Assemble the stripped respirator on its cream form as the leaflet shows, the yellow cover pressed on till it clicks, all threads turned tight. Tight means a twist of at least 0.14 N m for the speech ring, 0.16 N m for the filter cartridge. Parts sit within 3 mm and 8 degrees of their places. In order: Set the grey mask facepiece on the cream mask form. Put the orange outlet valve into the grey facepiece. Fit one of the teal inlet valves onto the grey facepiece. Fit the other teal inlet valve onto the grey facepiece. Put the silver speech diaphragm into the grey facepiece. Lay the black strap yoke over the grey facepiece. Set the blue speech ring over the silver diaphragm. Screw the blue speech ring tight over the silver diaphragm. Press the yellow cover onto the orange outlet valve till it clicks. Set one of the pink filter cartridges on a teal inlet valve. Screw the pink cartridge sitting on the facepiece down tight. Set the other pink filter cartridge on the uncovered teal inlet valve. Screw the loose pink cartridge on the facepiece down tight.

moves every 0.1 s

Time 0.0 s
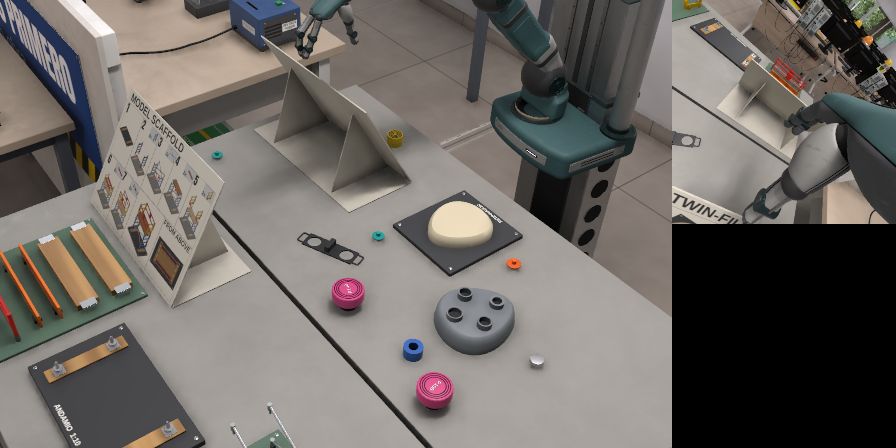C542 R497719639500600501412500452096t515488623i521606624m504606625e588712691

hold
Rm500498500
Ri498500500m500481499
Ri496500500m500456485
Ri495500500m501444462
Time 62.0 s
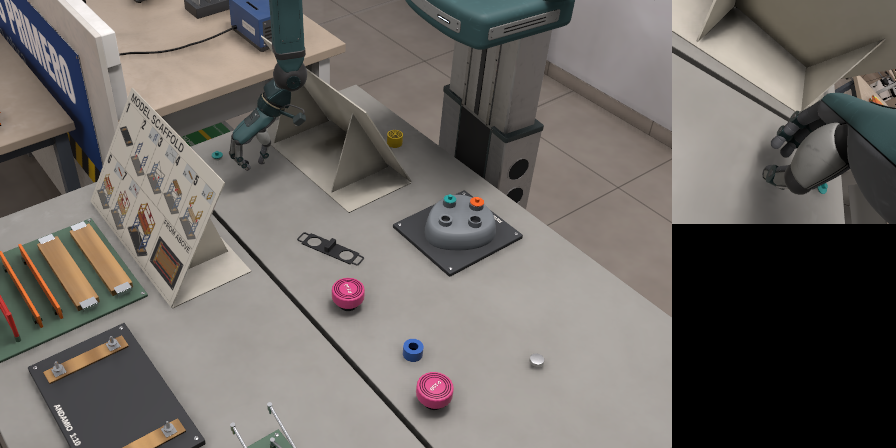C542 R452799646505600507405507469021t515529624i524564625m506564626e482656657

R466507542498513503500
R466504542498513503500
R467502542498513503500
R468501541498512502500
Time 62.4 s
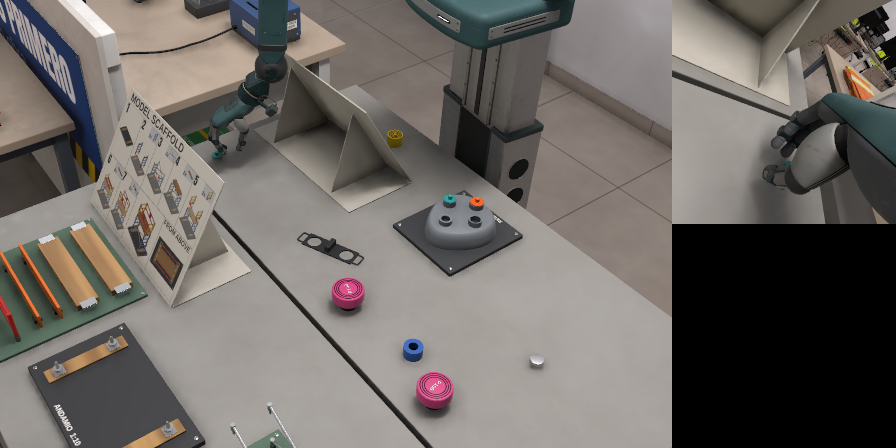C542 R435801666502600502400503491021t515529624i524564625m506564626e479661670

R472503537498511502500
R476506531498509502500
R484511522499506502500
R491514513500503501500
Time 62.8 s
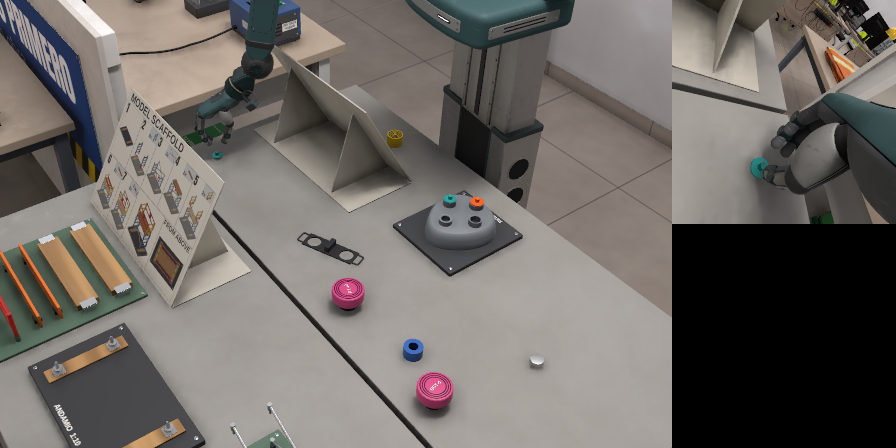C542 R426805677501600500400501502021t515529624i524564625m506564626e479666679

R497510506500501501500
R499503503
R500500501
R500500500500500500500
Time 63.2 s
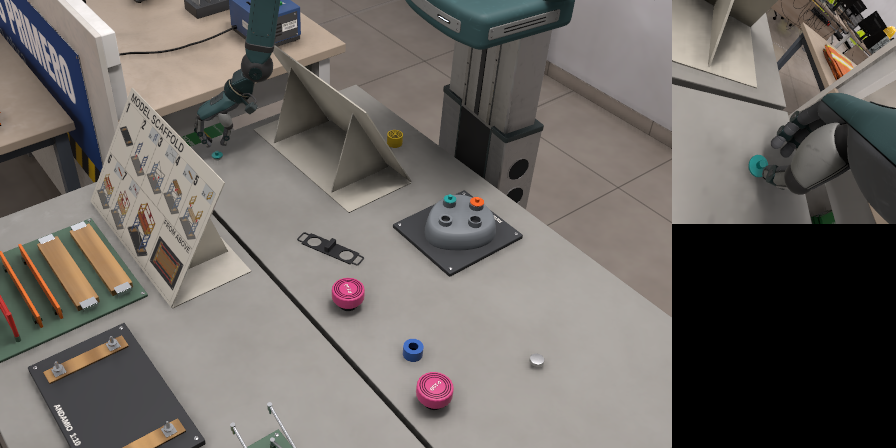C542 R426807678500600500400500503021t515529624i524564625m506564626e479669680

R500501500
R500504500
R499508499
R499511499
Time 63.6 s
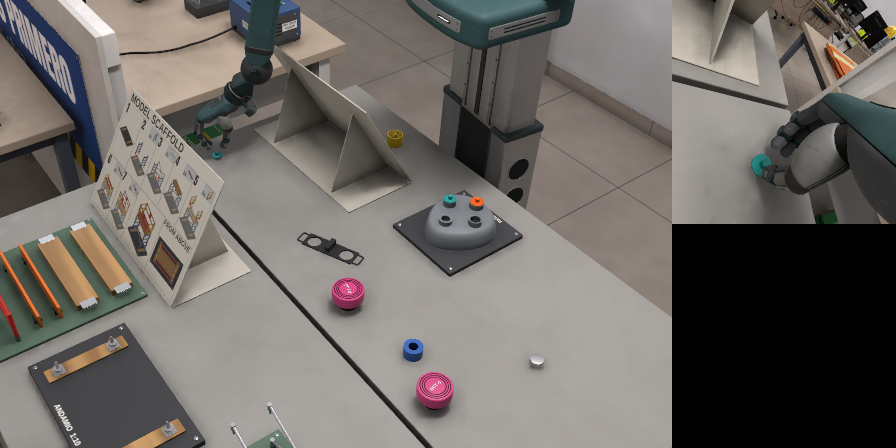C542 R425809678500600500400500503021t515529624i524564625m506564626e479671680

R500512500
R500510500
R501508500
hold
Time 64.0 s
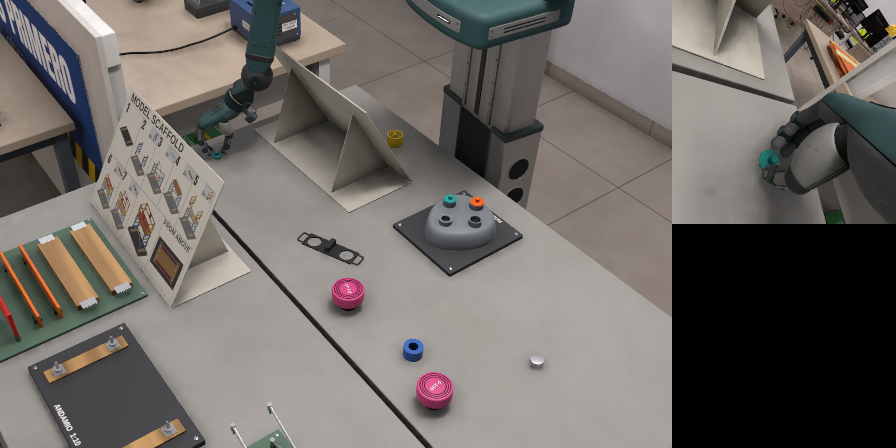C542 R425813678500600500400500503021t515529624i524564625m506564626e479676680

R500501500
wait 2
Rt500504500i500496500m500494499
hold
Ri500496500m500495500
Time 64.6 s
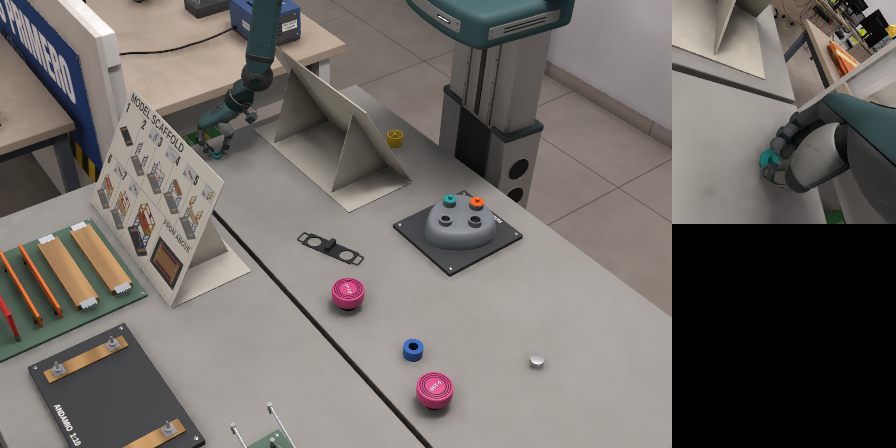C542 R425813678500600500400500503015t515531624i524562625m506560625e479676680

Rt500504500i500496500m500496500
Ri500496500m500496500
Rt500503500i500496500m500495500
Rt500504500i500496500m500496500
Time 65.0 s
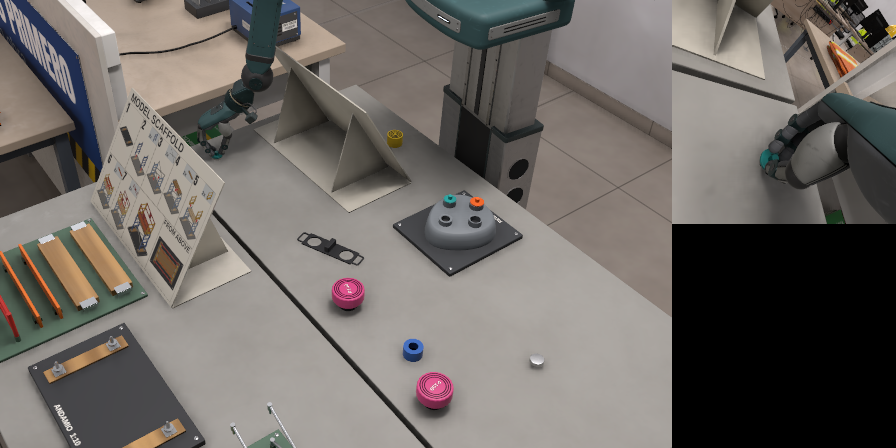C542 R425813678500600500400500503006t515535624i524557625m506555625e479676680

Rt500504500i500496500m500495500
Rt500502500i500495500
Ri500499499m500499499
Rt500504499i499499499
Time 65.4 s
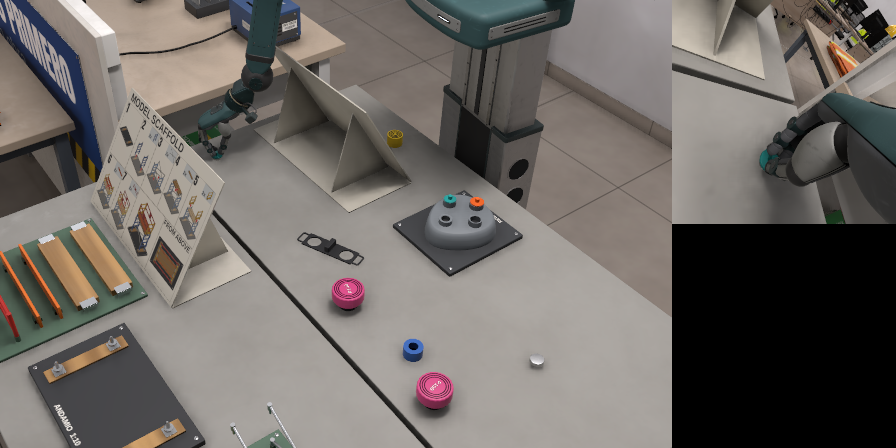C542 R425813678500600500400500503002t515536625i524554626m507552626e479676680

Rt500506498i499499499m500498499
Ri499498500
Ri500497500
hold
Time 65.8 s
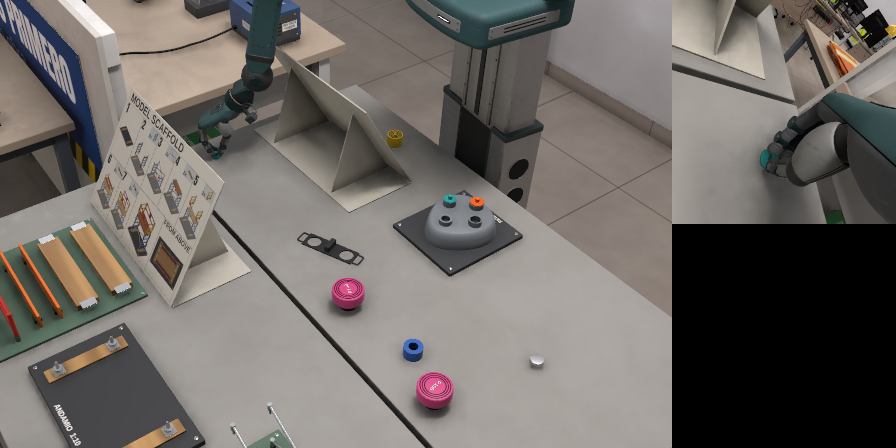C542 R425813678500600500400500503001t515537624i524555626m507552625e479676680

R500499500
R501492499
R501484498
R504475495501498499500
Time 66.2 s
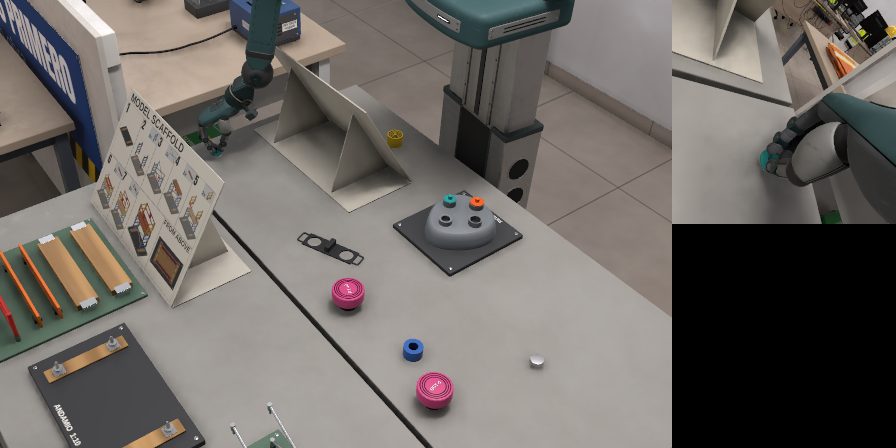C542 R426811677500600500400500503001t515537624i524555626m507552625e479672680

R509468491501496498500
R514464484502494496500
R520462478502492495500t501504499i499497498
R521459477502492496500
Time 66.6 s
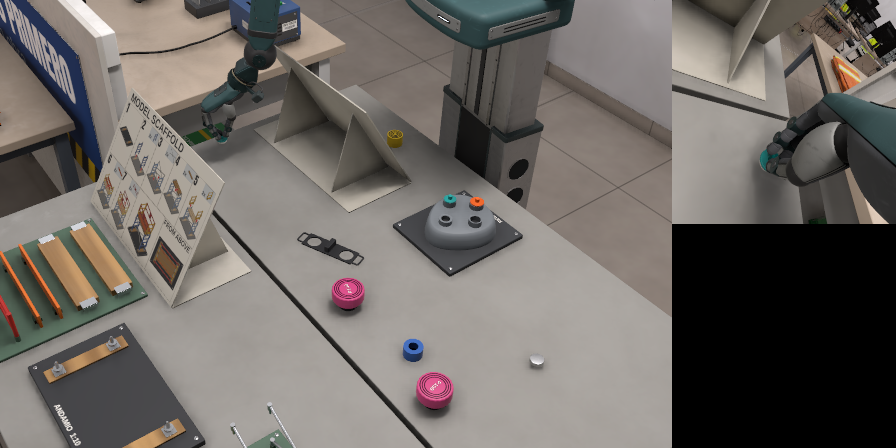C542 R432795671504600503400504494001t515537624i524555626m507552625e480655675

R520457478502492496500
R519456479502492496500
R520455479502492496500
R521456478502492497500
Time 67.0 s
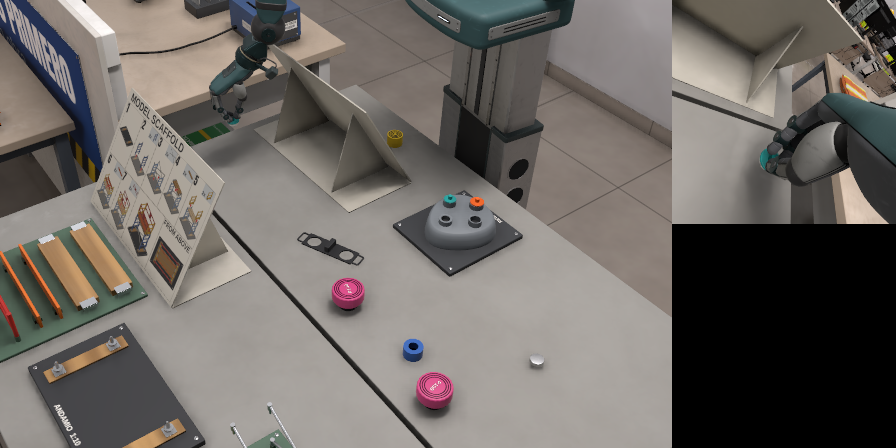C542 R441775662508599507402509483001t516537624i524555625m507552625e486635670

R522457477502492497500
R522457478502492497500
R522457478502492497500
R522457478501492497500
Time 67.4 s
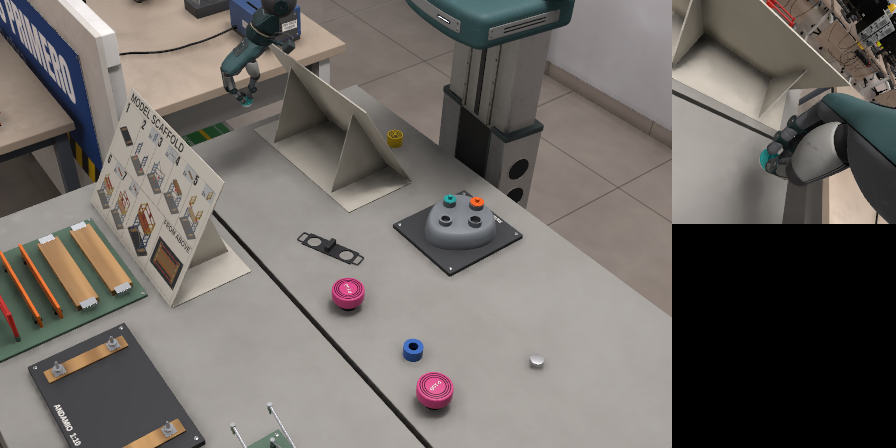C542 R449758655510599510405512472001t516537624i524555625m507552625e498616665

R521458479501492497500
R519463481501493497500
R517468484501494498500
R514474486501495499500
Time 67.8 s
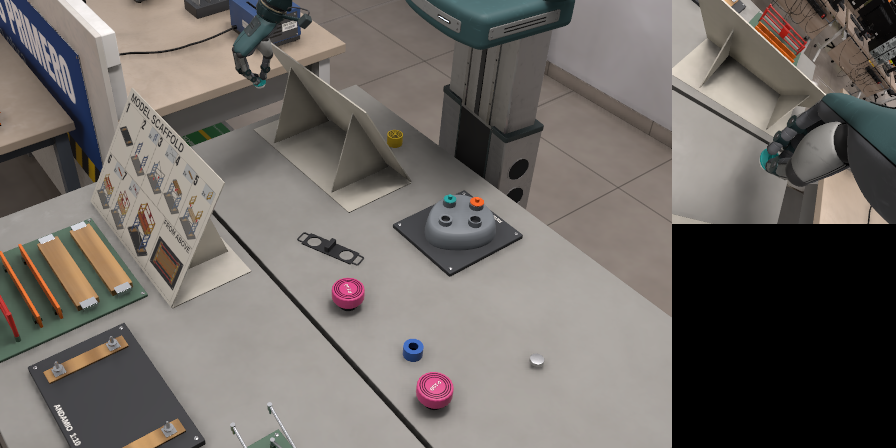C542 R458741647511598513409516462001t516537624i524555625m507552625e512602663

R510480489500496499500
R506490493
hold
R500500499500500499500
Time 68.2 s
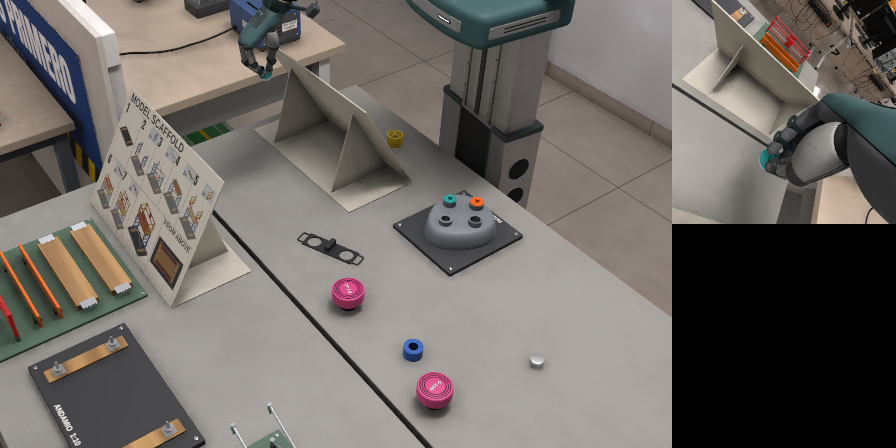C542 R462734643511598514411517458001t516537624i524555625m507552625e517599663

hold
hold
hold
B498500494
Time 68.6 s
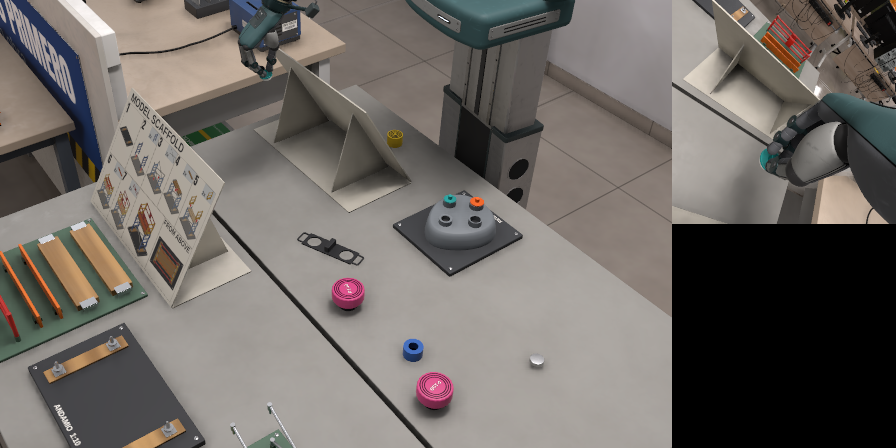C542 R462734643512598515411517458001t516537624i524555625m507552625e517599663

B494500485
B489500473
R501499502 B485500463
B481501453
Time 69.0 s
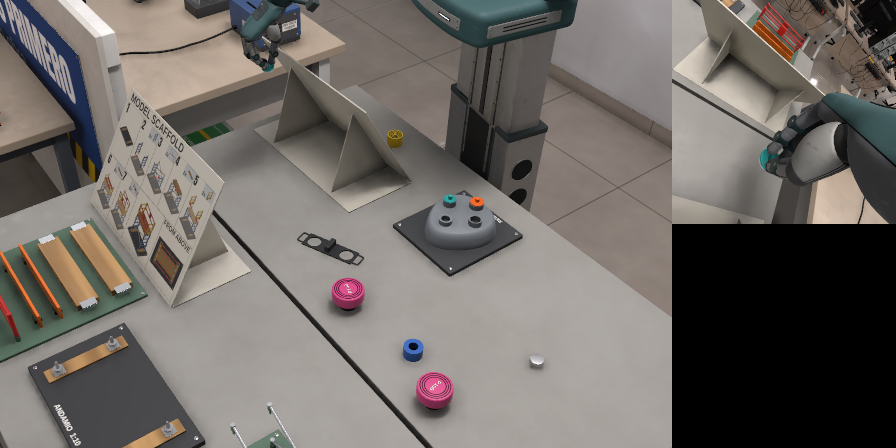C542 R463734651513598514409517463001t516537624i524555625m507552625e520599669

R500500501 B477501444
B474501438
B472502432
B470502426
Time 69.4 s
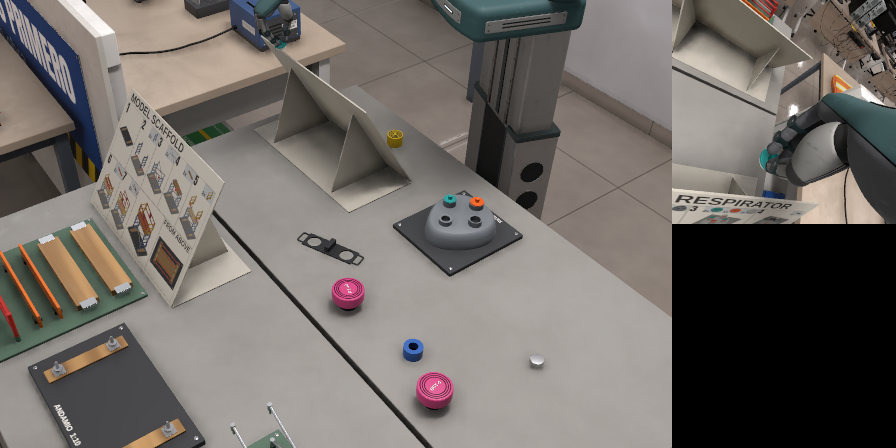C542 R470734680516598511403517483001t516537624i524555625m507552625e528599685

R500500501 B469502424
B468502423
B468502422
B469502424
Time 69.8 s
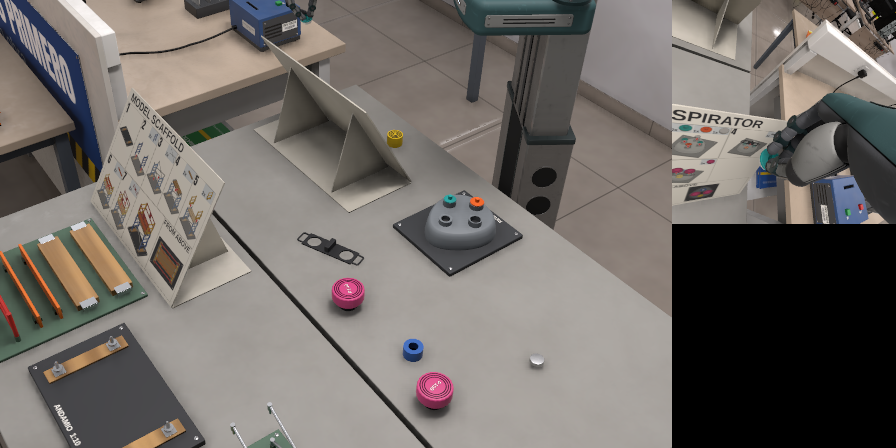C542 R485734711518598507402517506001t516537624i524555625m507552625e542599702

B470502427
B472502431
B474502437
B477502445
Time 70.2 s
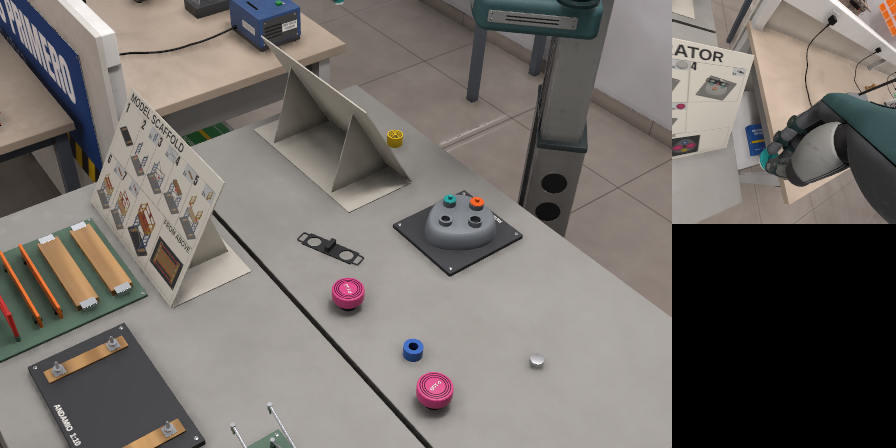C542 R502734733519598503405517525001t516537624i524555625m507552625e558599714

B481501455
R499500499 B485501464
B489501473
B493501484
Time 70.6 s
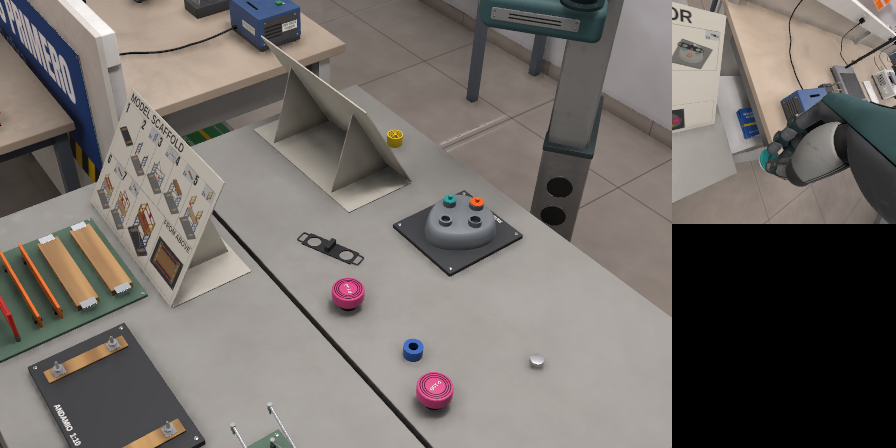C542 R516734745519598501409517537001t516537624i524555625m507552625e568599718

R499500500 B496501496
B492501509
B482500526
R502499499 B470499544
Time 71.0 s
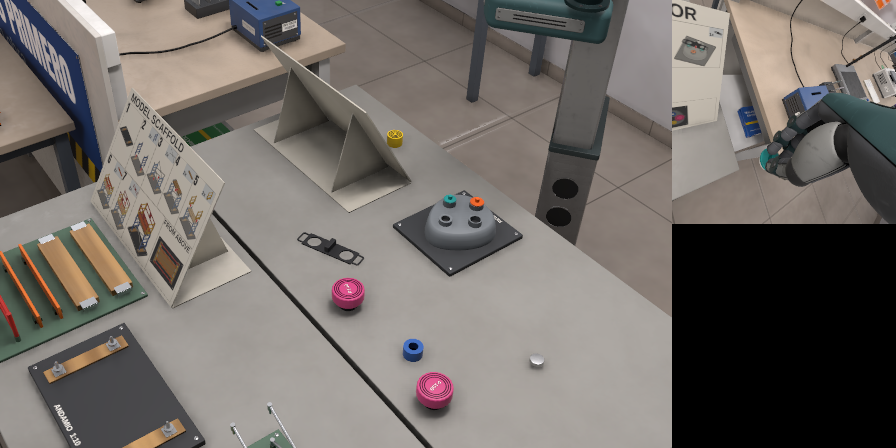C542 R519735743519598501408518536001t516537624i524555625m507552625e572599716

R504498497 B460498557
B454498565
B451497569
B452497568
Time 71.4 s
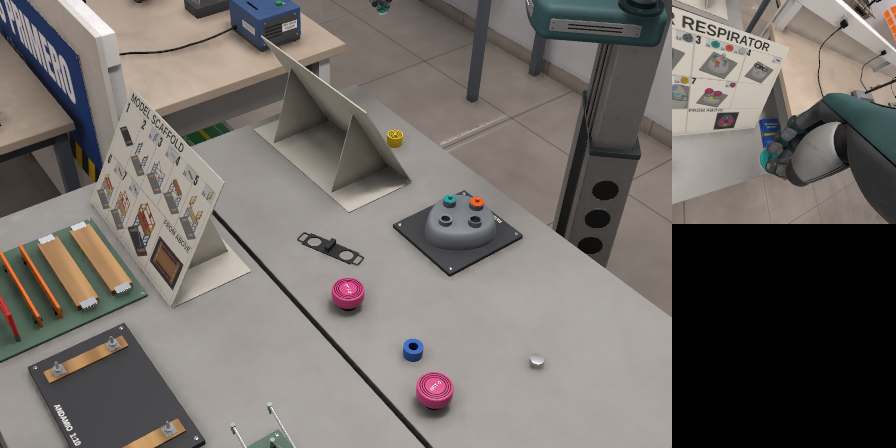C542 R530734716518598505403517518001t516537624i524555625m507552625e586599700

B456498561
B463498551
B473499539
B485499521
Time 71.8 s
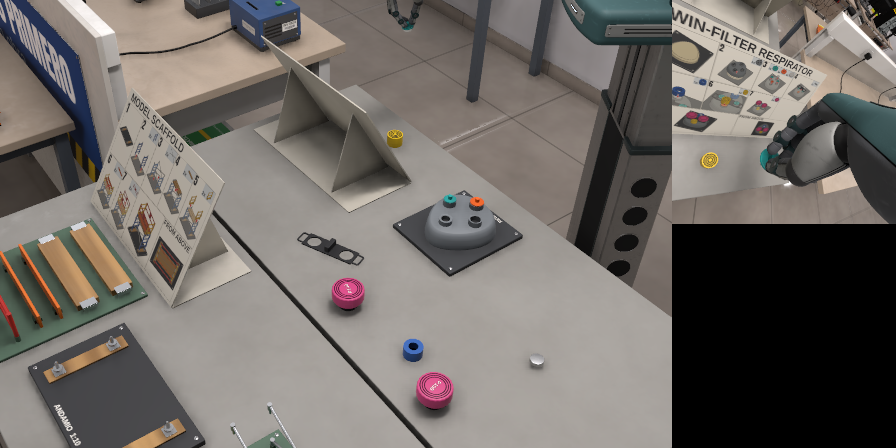C542 R543734697517598507401517503001t516537624i524555625m507552625e601599690

R497501501 B496500509
B504500511
B509500524
B513500539
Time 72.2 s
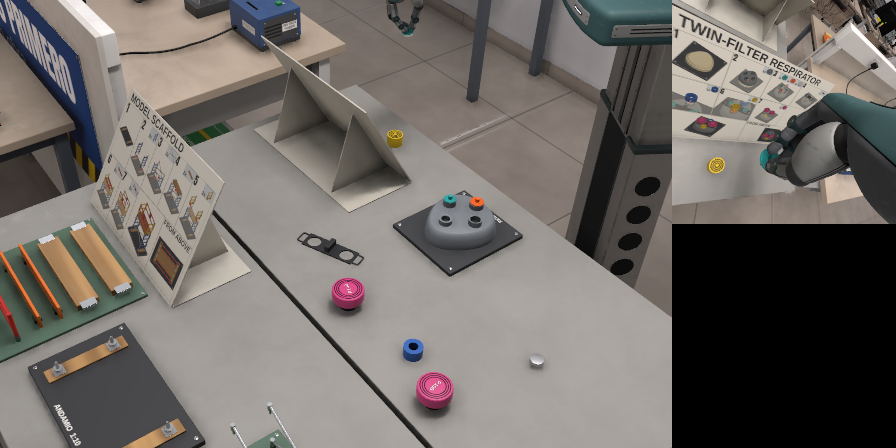C542 R541734691517598508402517498001t516537624i524555625m507552625e600599686

B516500551
R500500499 B518501560
B520501568
B522501571
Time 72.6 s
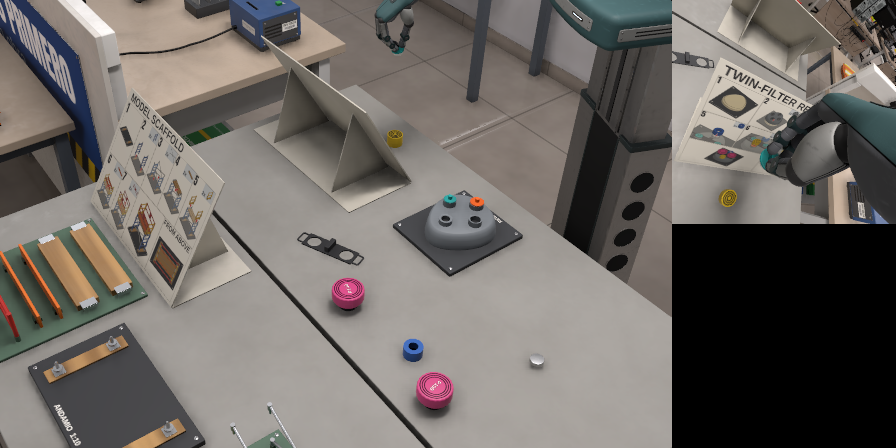C542 R535734671516598511403517483001t516537624i524555625m507552625e592599673

B523501572
B522501571
B520501567
B518501559
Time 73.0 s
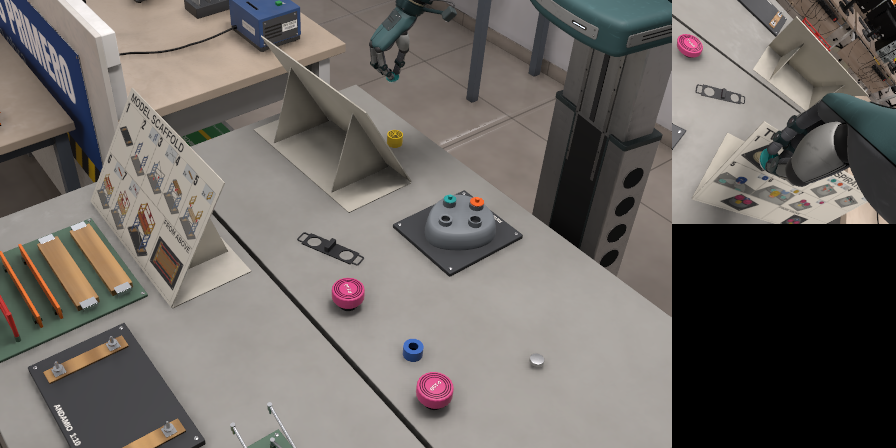C542 R531735638513598514410517460001t516537624i524555625m507552625e586599657

B515501549
B511500538
B507500524
R500499501 B503500511
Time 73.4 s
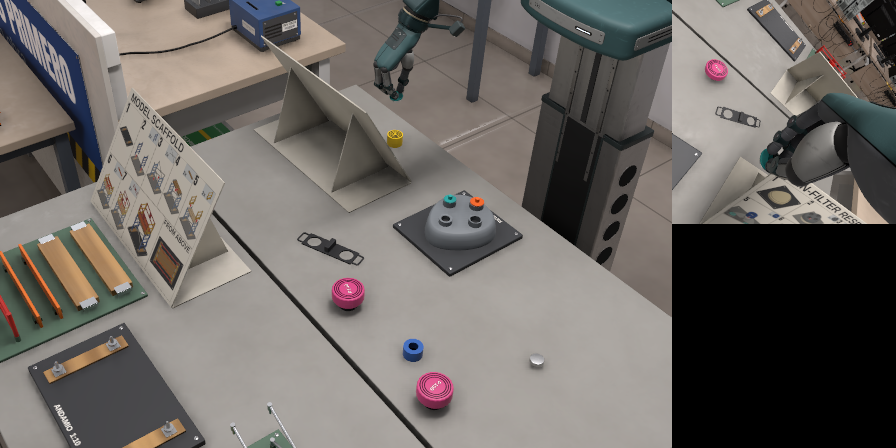C542 R532734622511598516415517449001t516537624i524555625m507552625e585599647

hold
R500500501
hold
hold
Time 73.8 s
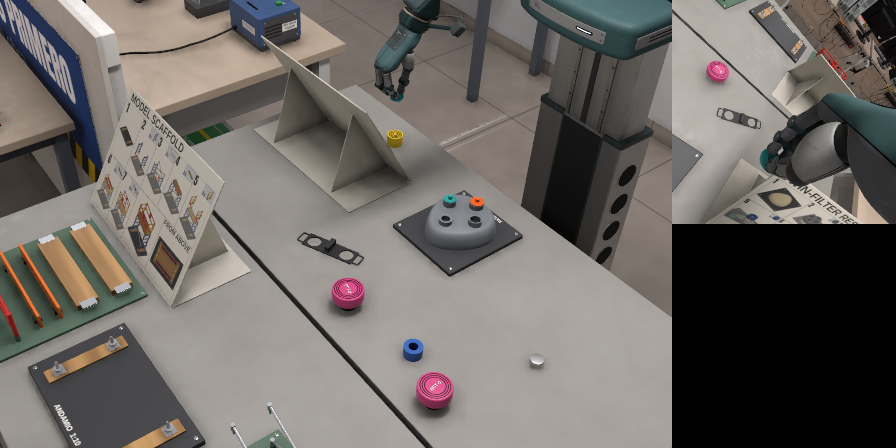C542 R532734622511598516416517449001t516537624i524555625m507552625e585599647

hold
hold
R507508497500499500500
R514517492499498501500
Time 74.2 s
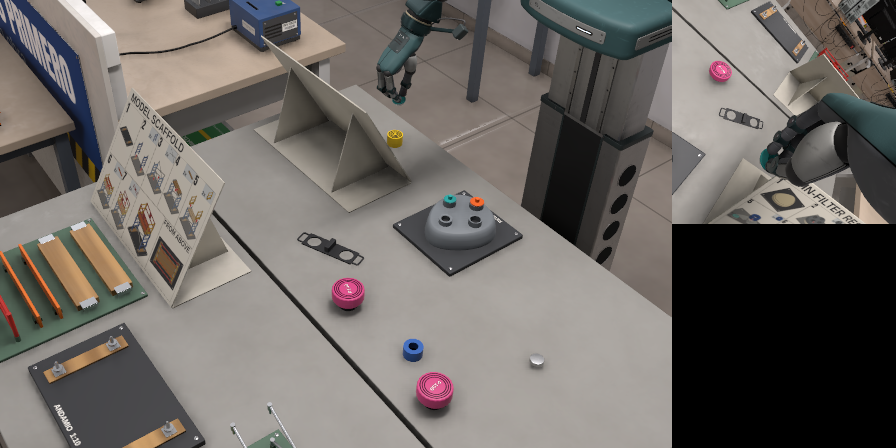C542 R534737621510598515416517448001t516537624i524555625m507552625e584599646

R521525488499496501500
R526531486498495501500
R530536484498495502500
R533539483497494502500
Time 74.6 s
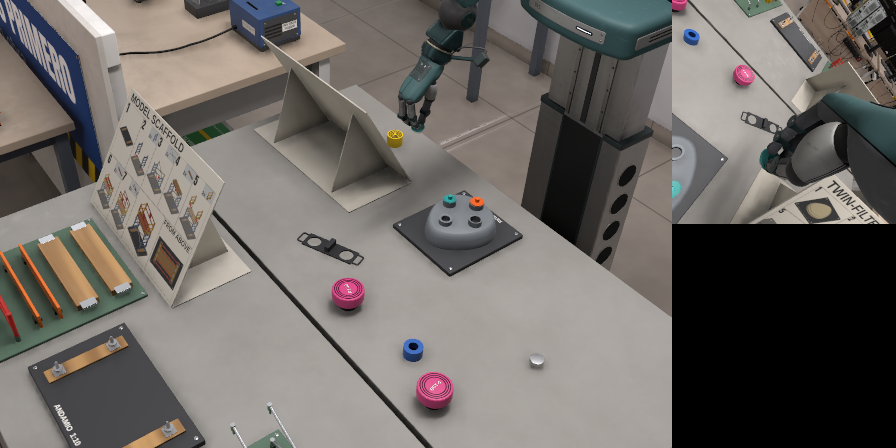C542 R545751615507599513420514442001t516537624i524555625m507552625e578607637

R535540482497494502500
R536539481496493502500
R536540482496493502500
R535541483496494501500
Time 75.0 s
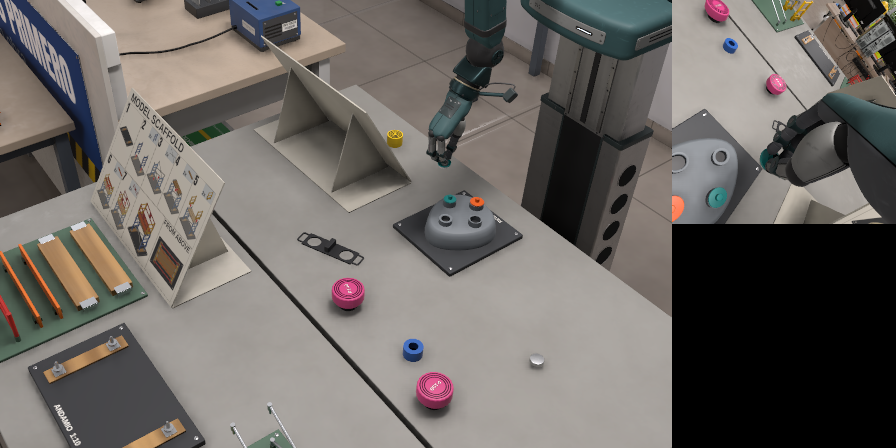C542 R560769607503600509426508433001t516537624i524555625m507552625e572624622

R535539484495493501500
R535537484495493502500
R533533486495493501500
R529529488495494501500
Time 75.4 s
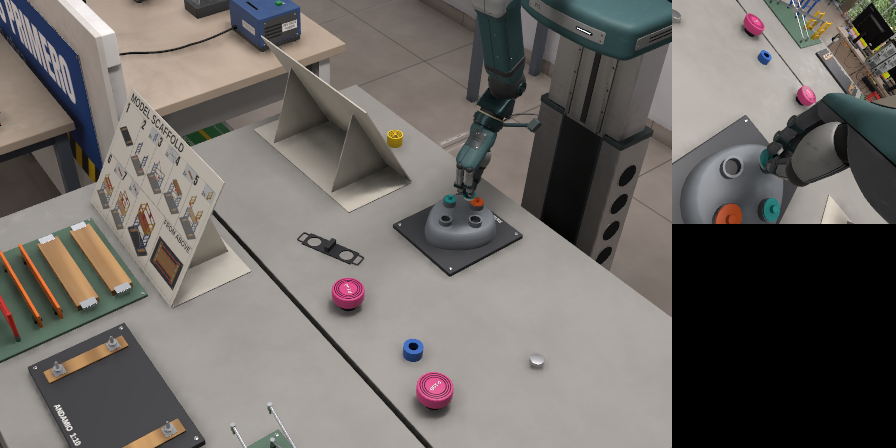C542 R574784601500600502433502426001t516537624i524555625m507552625e573644607

R519526492
R510523496498498500500
R504513498
hold
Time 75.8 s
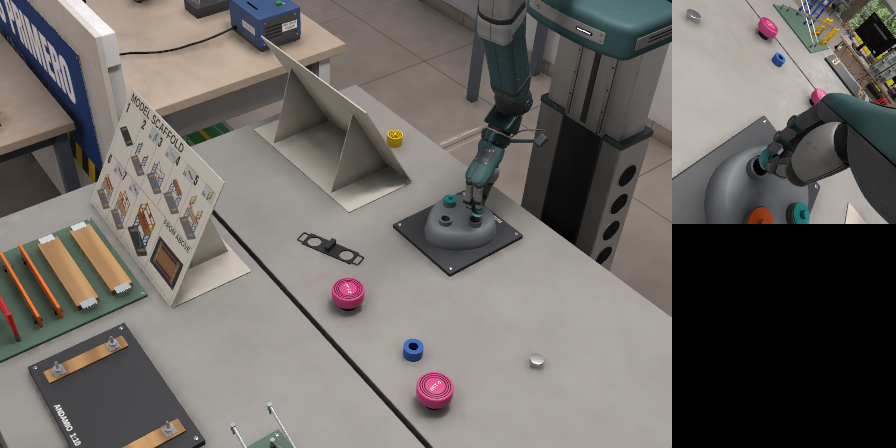C542 R578792599500600500435500424001t516537624i524555625m507552625e575656602

hold
hold
R500502500501496503500
R500504501502493505500
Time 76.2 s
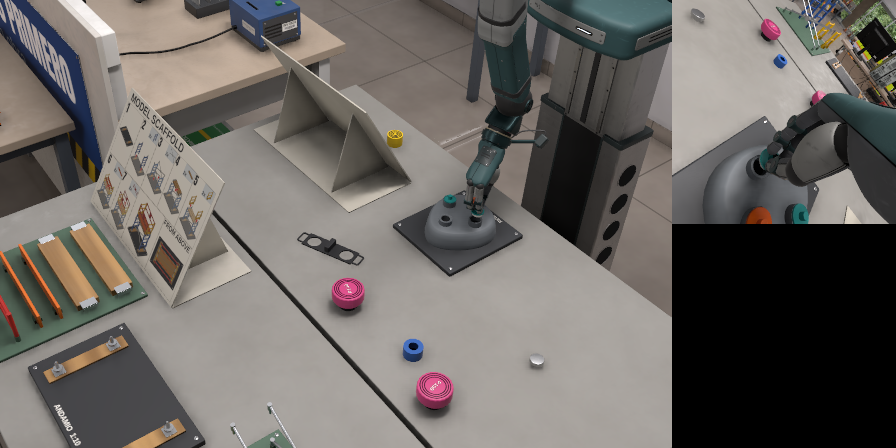C542 R578793599497600501438499421001t516537624i524555625m507552625e575657601

R500506501502493505500
R500508501501494505500
R500509500
R501509500
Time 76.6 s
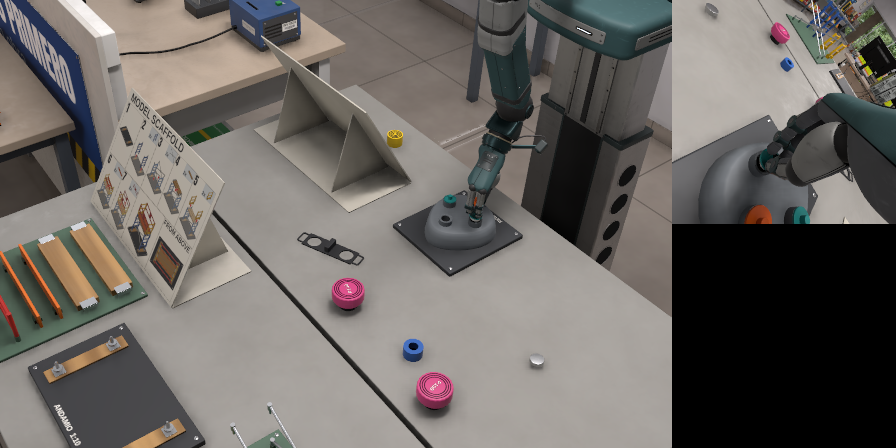C542 R578796600492600502444497417001t516537624i524555625m507552625e575661601

R501507500
R500504500
R500502500
R500502500
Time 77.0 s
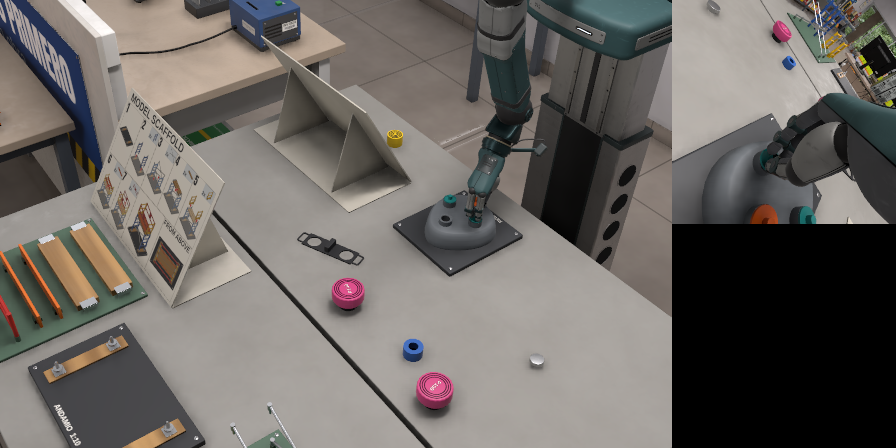C542 R578798600492600502444497417001t516537624i524555625m507552625e575664600

hold
hold
Rt501504499i499498500
Rt500501500i500499500m500499500
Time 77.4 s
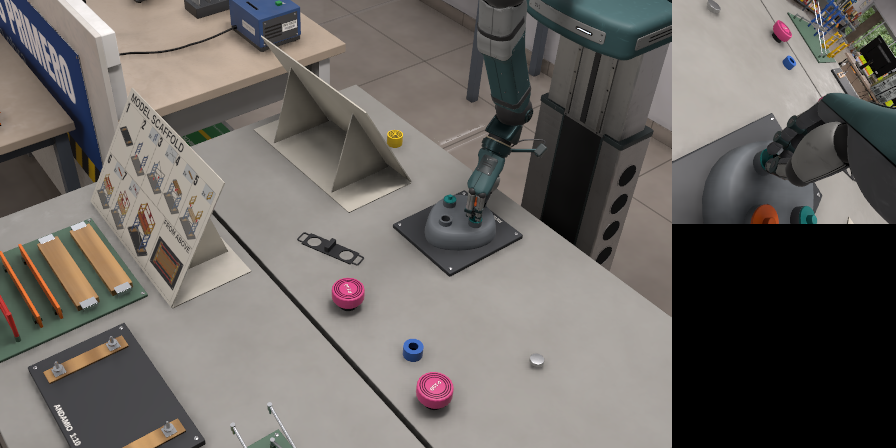C542 R578798600492600502444497417001t516537624i524555625m507552625e575664600

Rt500499500i500501500m500501500
Rt500497500i500503500m500503500
Rt500495500i500506500m500506500
Rt500491500i501510500m500514500
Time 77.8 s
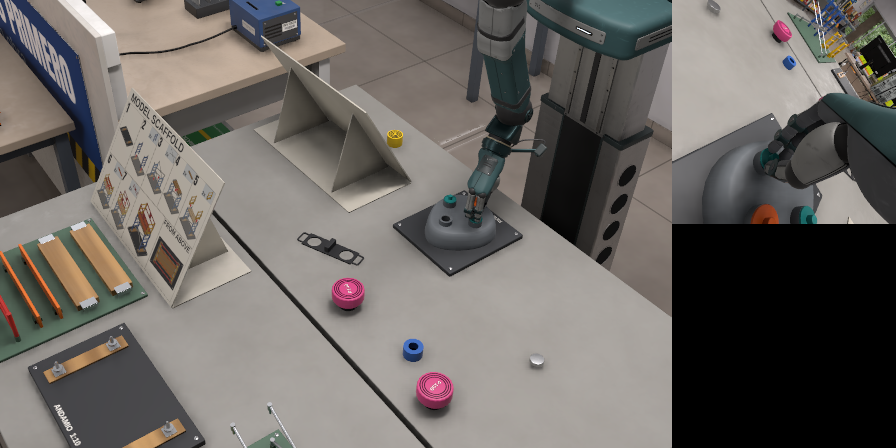C542 R578798599492600502444497417009t515533624i524559625m507556625e575664600

Rt500495500i500510500m500513500
Ri499505500m500507500
Ri499500500m500501500
hold
hold
